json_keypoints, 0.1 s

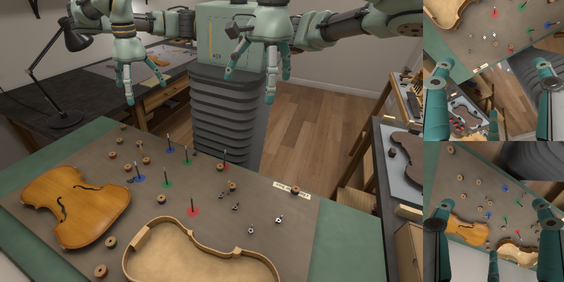R 422 -156 1119, 0 0 -100, 0 100 0, 142, tips 0 -82 147, 71 41 147, -71 41 147. L 392 217 1203, 0 0 -100, 0 -100 0, 142, tips 0 82 147, 71 -41 147, -71 -41 147. Base. Camera 848 338 1392, -69 -38 -62, -48 88 0
{"right": {"points": [422.3, -156.8, 1238.9, 422.3, -237.5, 1118.7, 422.4, -75.4, 1119.1], "thumb": [0.0, -81.8, 146.7], "index": [70.7, 40.8, 146.7], "middle": [-70.7, 40.8, 146.7]}, "left": {"points": [391.5, 217.3, 1322.7, 391.6, 136.3, 1202.6, 391.5, 298.4, 1202.7], "thumb": [0.0, 82.0, 146.6], "index": [71.1, -41.1, 146.5], "middle": [-71.0, -41.1, 146.5]}, "base": [0.0, 0.0, 0.000]}

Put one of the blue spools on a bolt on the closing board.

{"right": {"points": [424.8, -154.6, 1238.1, 424.8, -235.5, 1118.1, 424.7, -73.4, 1118.2]}, "left": {"points": [394.3, 219.4, 1321.2, 394.4, 138.2, 1201.2, 394.1, 300.3, 1201.1]}, "base": [-0.3, -0.3, 0.000]}
